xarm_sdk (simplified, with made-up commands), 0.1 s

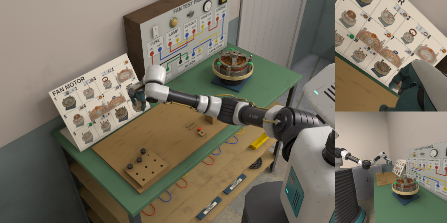R 479 -608 177, 0 0 -100, 64 -77 0, 20, tips 15 22 124, 15 72 125, 7 43 74, -10 40 66, -21 39 60. Base. Camera 405 465 1098, -3 -74 -67, -100 8 -4
arm.set_servo_cartesian([479.0, -607.6, 176.7, -179.9, -0.2, 39.5])
arm.set_gripper_position(178)
arm.move_thumb(15.1, 22.4, 124.3)
arm.move_index(14.9, 71.6, 125.1)
arm.move_middle(6.6, 43.5, 74.2)
arm.move_ring(-9.9, 40.2, 65.9)
arm.move_little(-21.0, 38.8, 59.5)
base.move(0.0, 0.0, 0.0)

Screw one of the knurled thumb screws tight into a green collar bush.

arm.set_servo_cartesian([478.9, -601.2, 172.0, -180.1, -0.2, 40.5])
arm.set_gripper_position(175)
arm.move_thumb(15.1, 22.5, 124.3)
arm.move_index(14.7, 71.8, 125.2)
arm.move_middle(6.6, 43.7, 73.7)
arm.move_ring(-9.9, 40.2, 65.8)
arm.move_little(-20.7, 38.7, 59.6)
base.move(0.0, -0.1, 0.0)
